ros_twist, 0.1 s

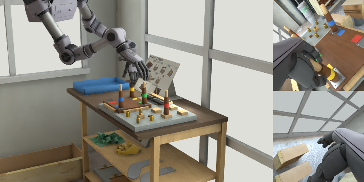R 586 -210 1235, 0 0 -100, 100 0 0, 96, tips 15 -12 123, 26 105 124, 5 106 125, -16 106 122, -40 102 103. L 281 504 1007, -2 1 -100, -57 82 2, 34, tips 15 -22 124, 23 -71 125, 5 -71 125, -11 -40 65, -27 -38 58. Base. Camera 1322 -2083 1716, -35 90 -27, 93 36 0

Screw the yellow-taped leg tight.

right_twist: {linear: {x: 0.000, y: 0.000, z: 0.000}, angular: {x: 0.00, y: 0.00, z: 0.00}}
right_gripper: {position: 0.096}
right_thumb: {thumb_x: 0.000, thumb_y: 0.000, thumb_z: 0.000}
right_index: {index_x: 0.000, index_y: 0.000, index_z: 0.000}
right_middle: {middle_x: 0.000, middle_y: 0.000, middle_z: 0.000}
right_ring: {ring_x: 0.000, ring_y: 0.000, ring_z: 0.000}
right_little: {little_x: 0.000, little_y: 0.000, little_z: 0.000}
left_twist: {linear: {x: 0.000, y: 0.000, z: 0.000}, angular: {x: -0.02, y: 0.01, z: 1.49}}
left_gripper: {position: 0.034}
left_thumb: {thumb_x: 0.000, thumb_y: 0.000, thumb_z: 0.000}
left_index: {index_x: 0.000, index_y: 0.000, index_z: 0.000}
left_middle: {middle_x: 0.000, middle_y: 0.000, middle_z: 0.000}
left_ring: {ring_x: 0.000, ring_y: 0.000, ring_z: 0.000}
left_little: {little_x: 0.000, little_y: 0.000, little_z: 0.000}
cmd_vel: {linear: {x: 0.000, y: 0.000}, angular: {z: 0.00}}
